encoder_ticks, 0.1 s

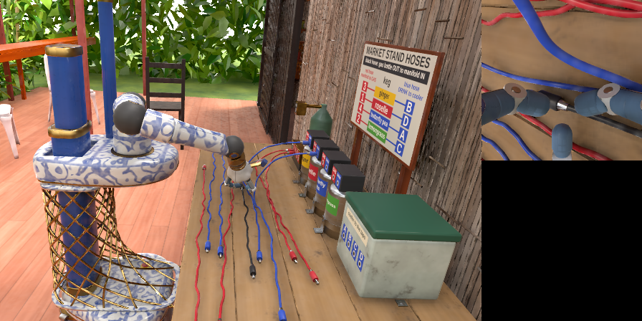R joints 83 80 74 109 130 -47 -62, 491 -90 30, 24 57 -79, -29 -73 -62, 24, tips 0 -20 133, 18 10 133, -17 10 132. Torso joints 500. Base. Camera 383 -1339 606, 7 93 -36, 100 -4 7
2991,2958,2885,3291,3522,1512,1337,24,0,-20,133,18,10,133,-17,10,132,500,0,0,2048

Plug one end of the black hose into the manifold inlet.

3006,2918,2851,3351,3491,1622,1451,25,0,-20,133,18,10,133,-17,10,133,500,0,0,2048
